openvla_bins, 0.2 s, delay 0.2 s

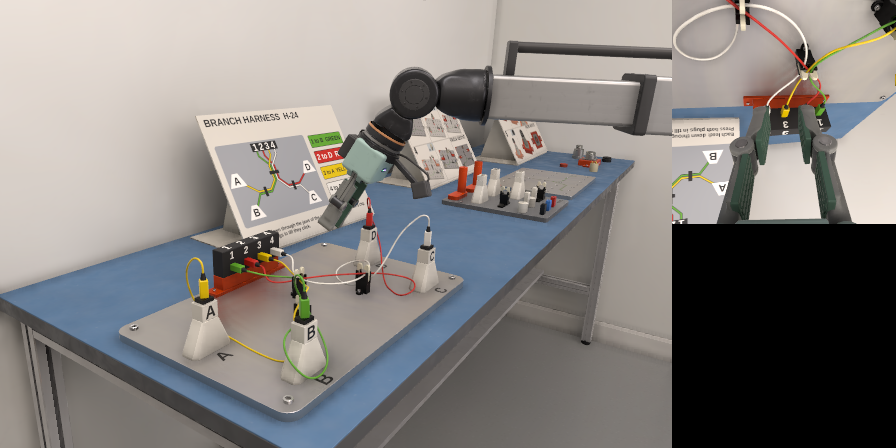R -4 -10 865, -51 79 33, -39 14 -91, 25. Base. Camera 383, 2 -96 -29

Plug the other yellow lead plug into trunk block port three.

169 123 114 139 113 126 88 128 128 128
